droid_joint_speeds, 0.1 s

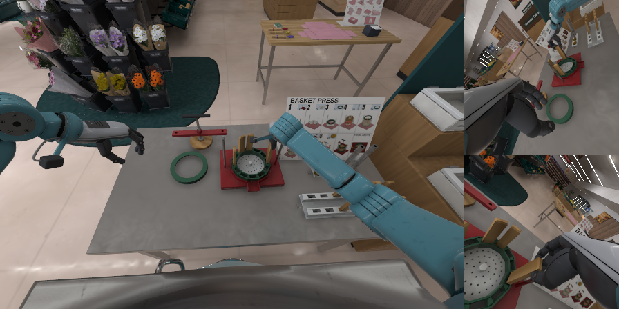R joints 38 23 -43 95 5 -84 51, 545 -189 185, 4 -9 -100, 98 -21 6, 10, tips 15 30 124, 24 66 126, 6 44 124. L joints 26 58 -16 121 74 -76 -7, 416 271 312, 0 0 -100, -70 71 0, 35, tips 15 -22 124, 24 -72 125, 7 -72 125. Torso joints 408. Base. Head -3 53. Camera 112 -4 697, 60 -3 -80, -5 -100 0

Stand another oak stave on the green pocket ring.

[-0.03, 0.00, -0.01, -0.04, -0.02, 0.06, 0.01, 1.00, 0.000, 0.000, 0.000, 0.000, 0.000, 0.000, 0.000, 0.000, 0.000, 0.01, 0.00, 0.00, 0.01, -0.01, 0.00, 0.01, 0.63, 0.000, 0.000, 0.000, 0.000, 0.000, 0.000, 0.000, 0.000, 0.000, 0.000, 0.000, 0.000, 0.00, 0.00, 0.00]
